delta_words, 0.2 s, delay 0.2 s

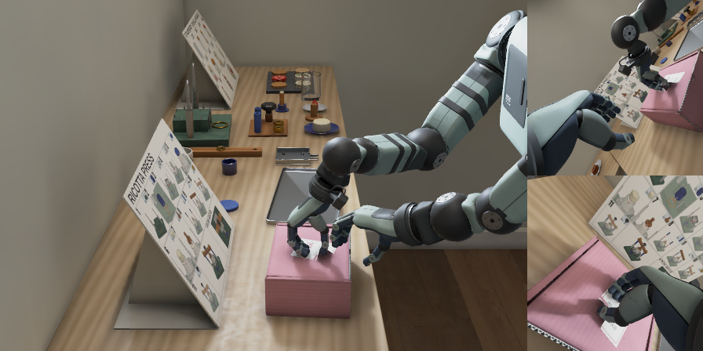R 78 697 1289, 23 97 -5, -94 24 22, 23, tips 13 16 104, 17 53 102, 4 52 103, -10 55 102. L 139 594 1104, -38 88 28, 70 47 -53, 40, tips 13 -13 105, 17 -65 106, 4 -66 105, -10 -66 102. Base. Camera 1638, -1 39 92, 100 2 0

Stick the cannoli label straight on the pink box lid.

R down 3 near 1 tipright 1 close 4t500511498i501504502m500502501r500503500 L left 3 down 4 away 5 cw 2 tipright 1 close 4t500497500i500502500m500501500r500503500 B500500500
